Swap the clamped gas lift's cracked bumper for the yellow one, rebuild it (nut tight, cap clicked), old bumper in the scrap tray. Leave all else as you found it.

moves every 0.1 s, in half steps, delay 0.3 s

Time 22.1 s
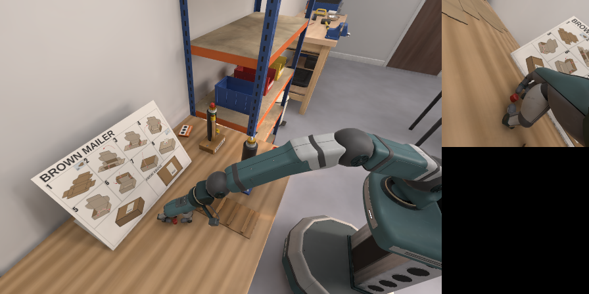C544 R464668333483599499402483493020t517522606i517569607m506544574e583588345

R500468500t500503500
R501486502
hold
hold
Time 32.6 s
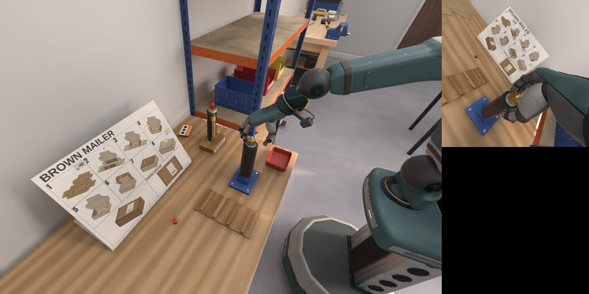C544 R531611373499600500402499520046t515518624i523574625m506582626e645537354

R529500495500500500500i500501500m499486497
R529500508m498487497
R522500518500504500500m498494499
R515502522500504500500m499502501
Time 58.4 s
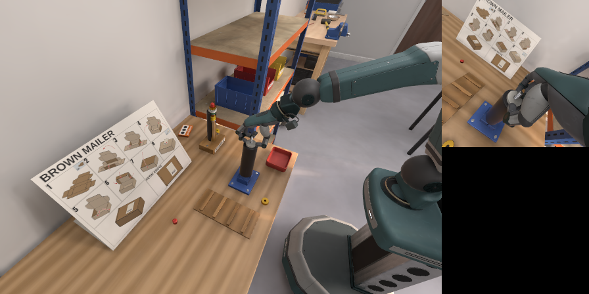C544 R528618377492599485411500545017t517524606i517569608m506544574e640538356

Rm500500497
Rm500500497
Rt501503499i501496499m500500497
Rm500500497
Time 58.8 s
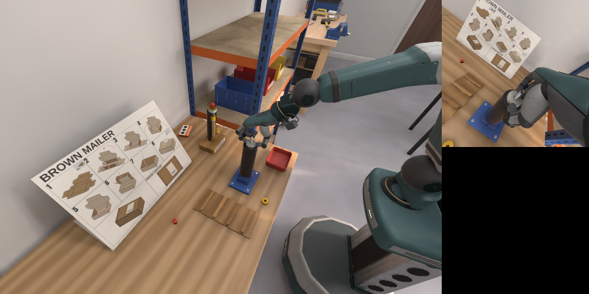C544 R528618377492599485411500545016t517525606i517568607m506544571e640538356

R500498500t500503499m500500497
R500486500m500500497
R500472500
R500450500
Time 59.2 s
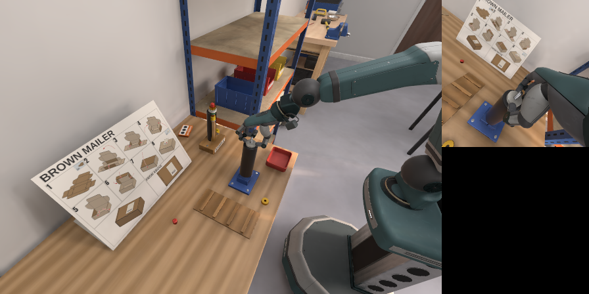C544 R528618377492599485411500545016t517525606i518568608m506544567e640538356

R500436500
R500444500
R500464500
R500484500
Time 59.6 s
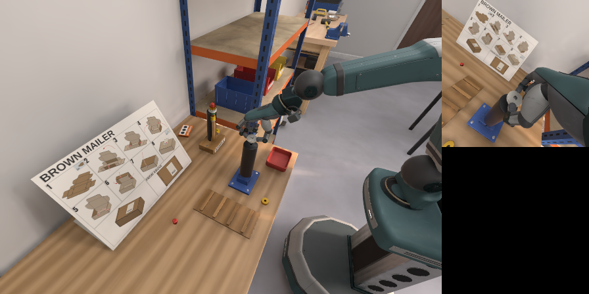C544 R528609377492599485411500545016t517526606i518568608m506544565e643538355

hold
hold
R499500498
R495500485500498500500
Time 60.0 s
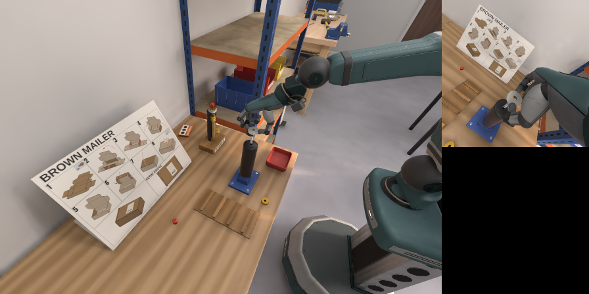C544 R528604377492599485410500545016t517526606i518568608m506544565e644538355

R491500464500492500500
R482506433500486500500
R477514409500482500500
R473528397500478500500
R473542397500478500500
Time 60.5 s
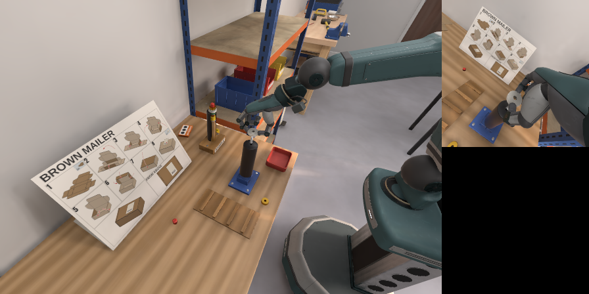C544 R526604372493599484409500541016t517526606i518568608m506544565e643538354

R476560402498482501500
R477572409498484501500
R480580414498484501500
R481584418500484500500
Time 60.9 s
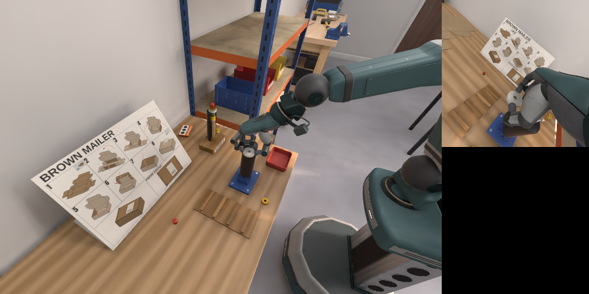C544 R521611352496599484404500527016t517526606i518568608m506544565e637539351

R482584419500484500500
R482584419498486501500
R480584420498486501500
R481582422498486501500
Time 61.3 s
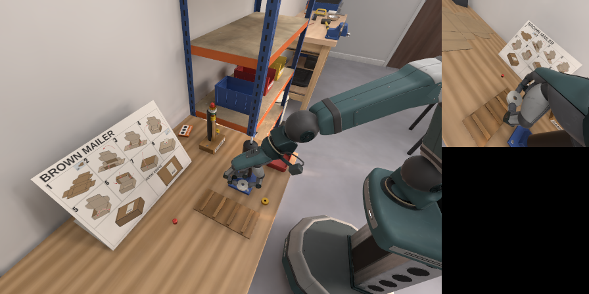C544 R517628334498599483401500515016t517526606i518568608m506544565e627543347

R481582422500486500500
R482582424498486501500
R486580436498490501500
R490574453498492501500
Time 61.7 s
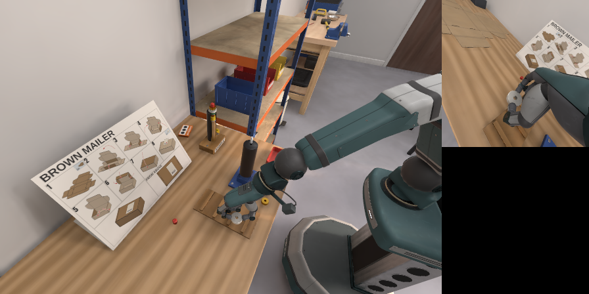C544 R513646318499599483400500505016t517526606i518568608m506544565e615550342

R495562476
R497548490
R501532497
R503520501t500502499
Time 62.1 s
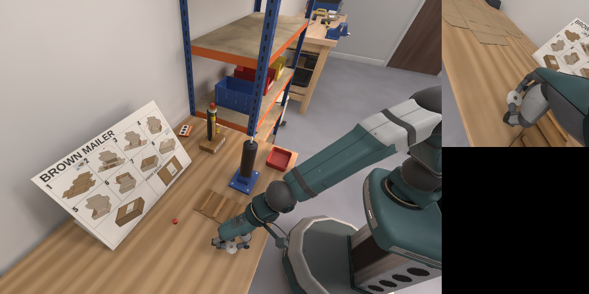C544 R510662307501599483400500498016t517526606i518568608m506544565e606558336

R501508502t500501500i500499500
Rt500499500i500501500
R500500500500500500500t500496500i500503500
Rt499494500i499505499
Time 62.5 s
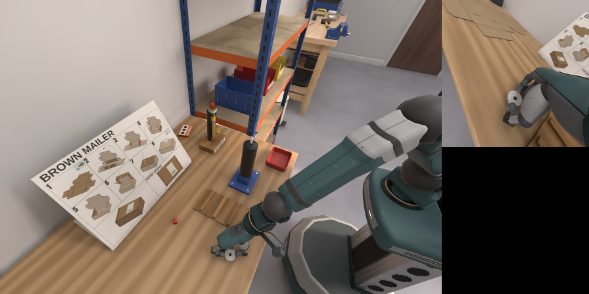C544 R510668306500598483400500498016t517526606i518568608m506544565e604560336

Rt499492500i499508499m500500504
Rt499495500i499505500m500500506
Rt500498500m500500506
Rm500500505
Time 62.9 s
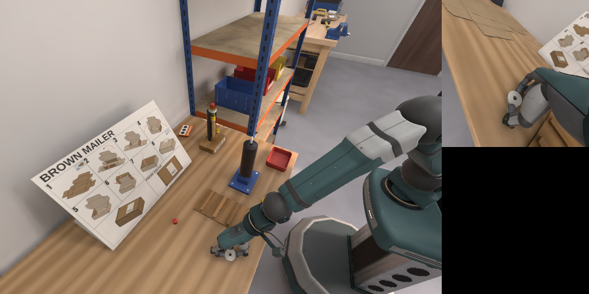C544 R510669306500598483400500498023t517521606i517572607m506544565e604560336

hold
Rm500500502
hold
hold
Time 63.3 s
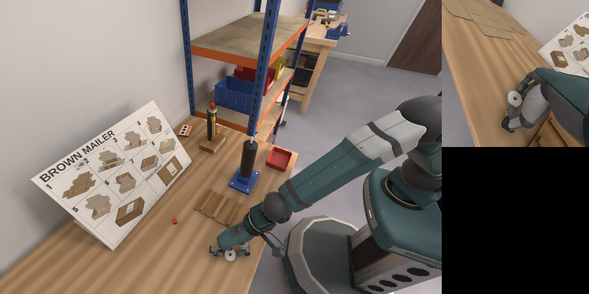C544 R510669306500598483400500498028t516517606i516576608m506544573e604560336

R500490500
R500480500
R500464500
R500454500
R500458500
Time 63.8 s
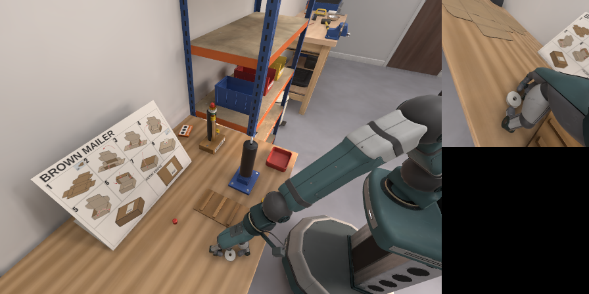C544 R510667306500598483400500498028t516517606i516576608m506544574e604559336

R500470500
hold
R500496500
hold
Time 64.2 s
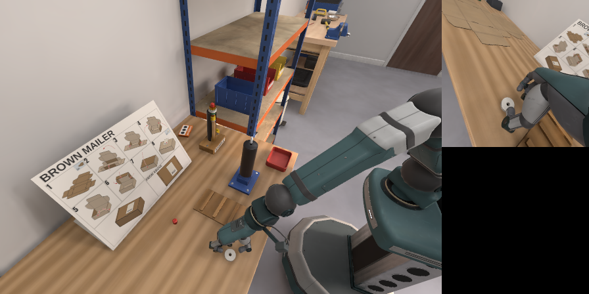C544 R510659306500598483400500498028t516517606i516576608m506544574e608556337

hold
Rt500500501i500501502m500500501
Rt501496508i500507510m499501512
Rt502487515i502518516m499509532
Rt499477515i504524513m499538546
Rt499476508i507519505m501559536
Rt499485502i504506501m501545517
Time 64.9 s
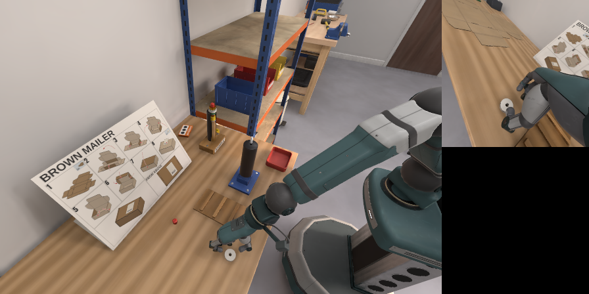C544 R510658306500598483400500498033t517515612i516582615m505543582e608556337

Rt499493499i504503500m501528502
hold
hold
R501484502
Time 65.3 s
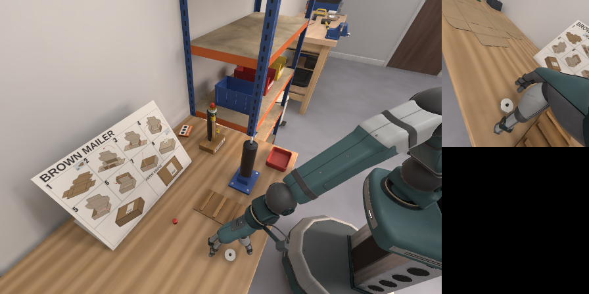C544 R510658306500598483400500498096t516489623i522604625m506598626e608556337

R501468506t499505502i500494501m500494500
R507456523501502502500t500511502i500488501m500488500
R512450543503504501500t500512501m500488500
R516440564504506500500t500511500i500495498m500488500
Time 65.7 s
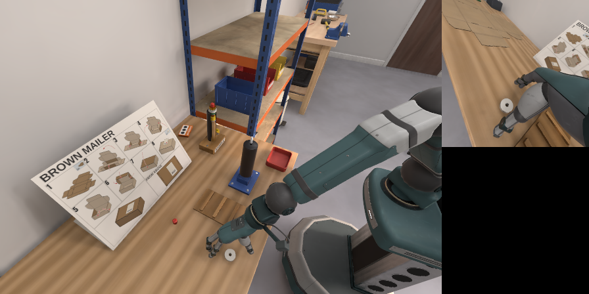C544 R510656306500598483400500498096t516488623i524604625m506606625e610555337

R518432576504508500500i500495499m500495500
R520430581504508500500i500497500m500495500
R521428583506508499500t500502498i500497500
R520428584505510497500t500507500i500493499m500492499
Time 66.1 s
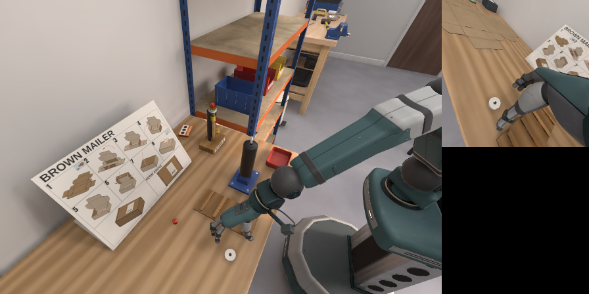C544 R512645316499599484400499501073t515503627i524591626m506590625e618548343

R520428584504510498500t500502500i500499500m500499500
R520430584504510500500
R520430586506510499500
R520430586506510499500
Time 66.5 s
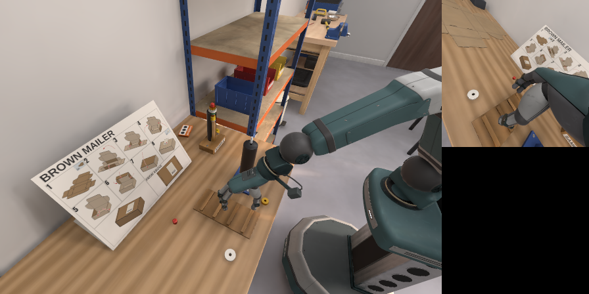C544 R517630333499599488400500508062t515508625i524584625m506584625e629542348

R520430586506510499500
R520432586505510497500
R522438589505510497500
R520450590508508498500
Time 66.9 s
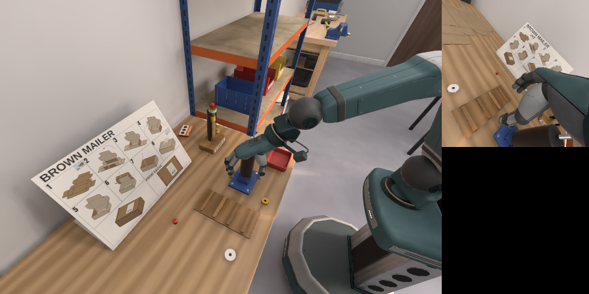C544 R521615350498600491401499515065t515507624i524587626m506587625e637539352

R520464586510504497500
R516490568508502498500
R510518547505502497500
R506548526504500498500
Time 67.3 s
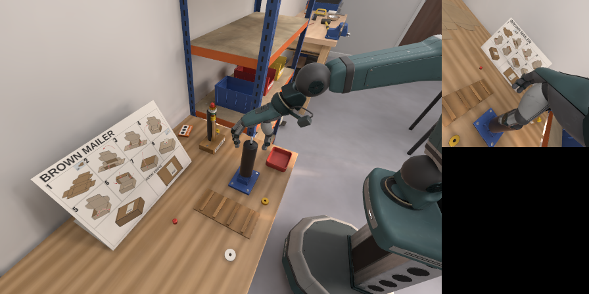C544 R526603368498600496402499522066t515507624i524587626m506587625e642538354

R502570513
R500574504
R501568502
R500554500
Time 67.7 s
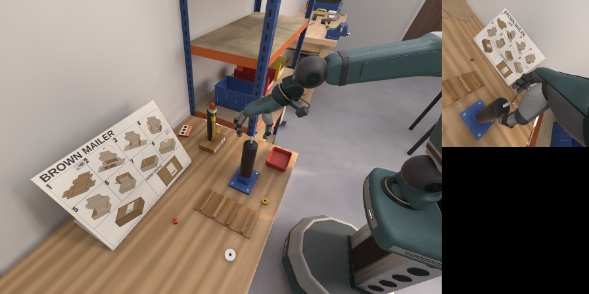C544 R527609377500600500403500522066t515507624i524587626m506587625e641538355

R500540500
R500522500
hold
hold
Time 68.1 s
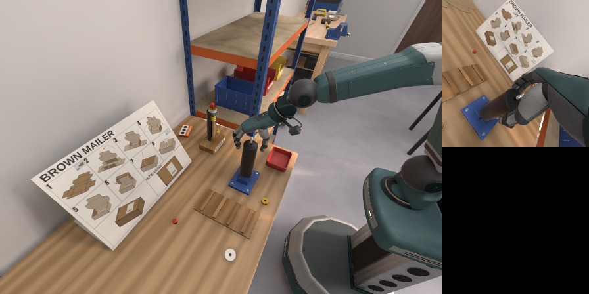C544 R527622377500600500403500522066t515507624i524587626m506587625e637539356

Rt500505500i500497500m500495500
hold
Ri500496500m500495500
Rt500504500i500496500m500495500
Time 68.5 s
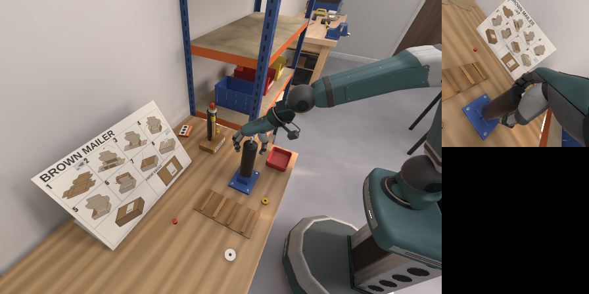C544 R527623377500600500403500522064t515507624i524586626m506586626e637539356

Rt500504500i500496500m500495500
Rt500504500i500496500m500495500
Rt500504500i500495500m500495500
Rt500504500i500495500m500495500
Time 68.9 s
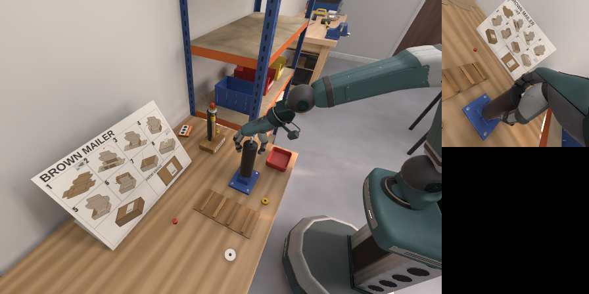C544 R527623377500600500403500522052t515513624i524581626m506579626e637539356

Rt500499500i500494500m501500500
Ri500494500
Rt500509499i500496499m500494498
Rt502529493i499488497m499485495
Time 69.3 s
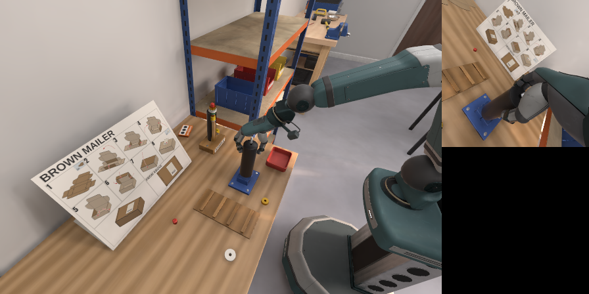C544 R527623377500600500403500522046t515515625i524576626m506576626e637539356

Rt504544485i498480494m499478492
Rt505548481i497477493m499477491
Rt505548481i497475493m499475491
Rt504545482i497477493m500477491
Rt503538487i497480495m500480494
Rt503535489i497482495m500482494
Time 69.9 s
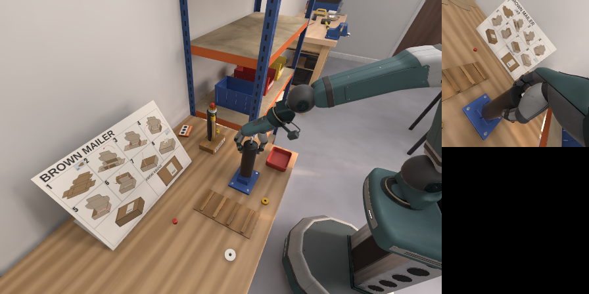C544 R527624377500600500403500522041t515518624i524574625m505574625e637539356

Ri497482496
R500498500
R500490500
R500478500
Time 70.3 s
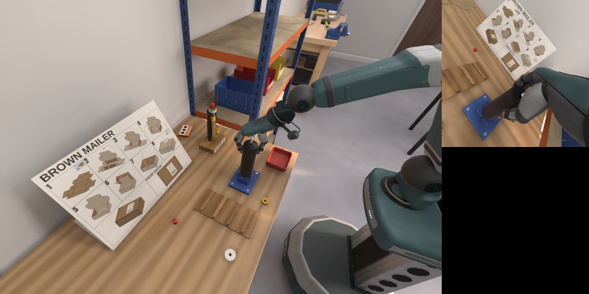C544 R527623377500600500403500522042t515518624i524574625m506574625e637539356

R500452500t503537488i498480495m500481494
R500426500t504542485i497478494m500478492
R500402500t504546482i497476493m500476491
R500390500t505547480i497474492m500475490
R503384501
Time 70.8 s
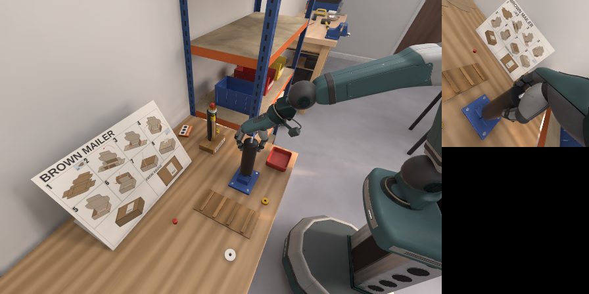C544 R527617377500600500403500522041t515518624i524574626m506574625e640539355

R503384501
R500386500
R500396500
R500420500
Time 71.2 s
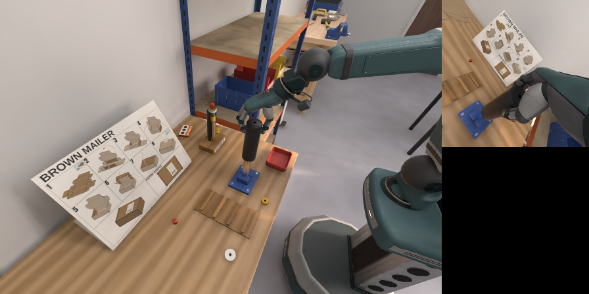C544 R528594377500600500403500522041t515518624i525573626m507574625e643538355

R500446500
R500474500
hold
R500498500
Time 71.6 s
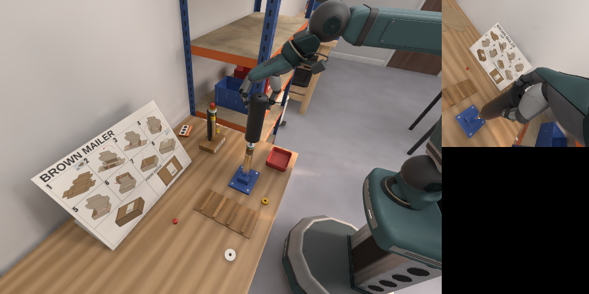C544 R528575377500600500403500522041t515518624i526573626m507574625e642538355

hold
R499498498
R487500493500498500500
R471504486500496500500
R447522479500494500500
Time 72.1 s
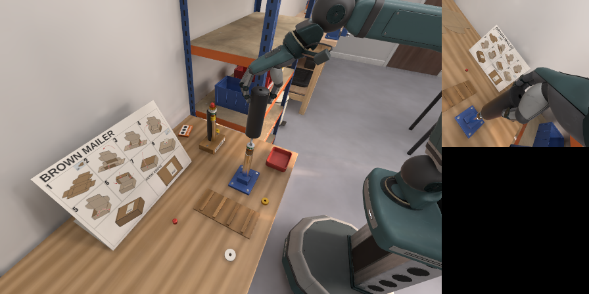C544 R527573377500600500403500522041t515518624i526573626m507574625e641538355

R431544478501492502500
R429568488
R436582501
R445592512
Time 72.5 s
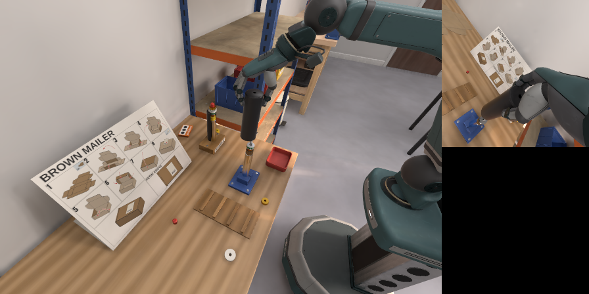C544 R520577374500600500402500519041t515518624i526573626m507574625e633541356

R451596518500502500500t506547480
R453596519
R454596520
R456596520501502502500
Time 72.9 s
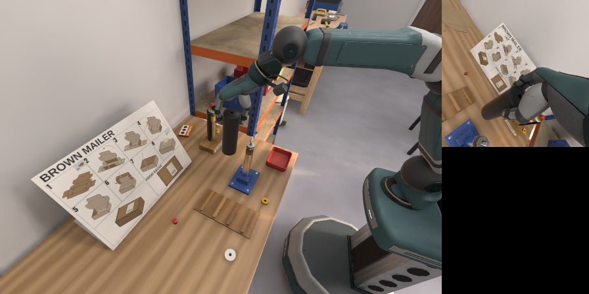C544 R506595374500600500402500517041t515518624i526574626m507574625e621546358

R460596518
R472594512
R486588507
R495566503
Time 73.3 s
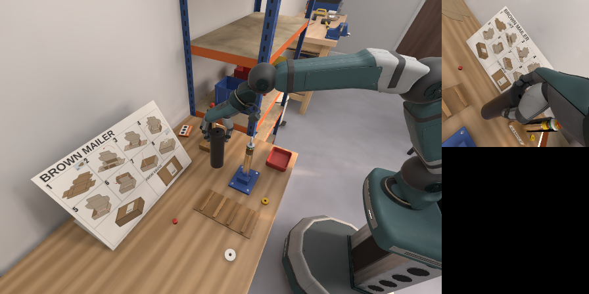C544 R497616378500600500402500519041t516518624i526574626m507574625e611553360

R500540500
R502522499
R502514499t505537488i496480495m498481494
R501508502t501513498i498493499m499493499
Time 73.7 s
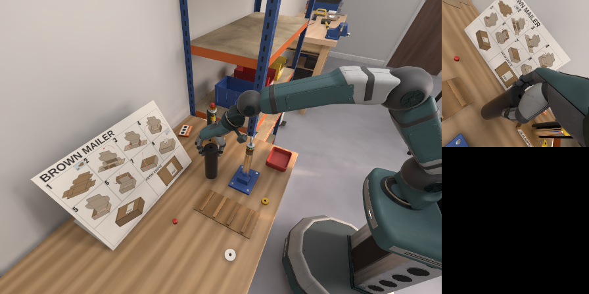C544 R493633380500600501402500519041t516518624i526574626m507574625e606557361

Rt500499500i500501500m501501500
Rt499497500i501503500m501503500
Rt499496500i501505500m501505500
Rt499486499i500515499m500516499
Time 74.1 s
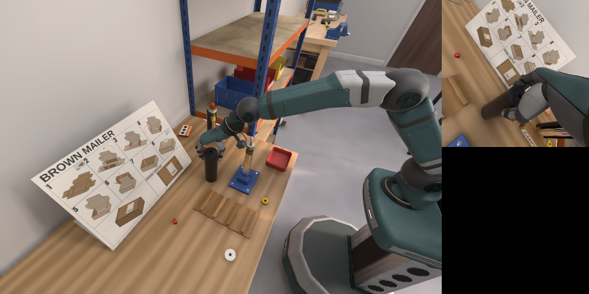C544 R494635380500600501402499519043t517517625i525574626m506574626e606557361

Rt499488499i499511499m500512499
Rt499494500i498506500m499506500
Rt500501500m499499500
hold
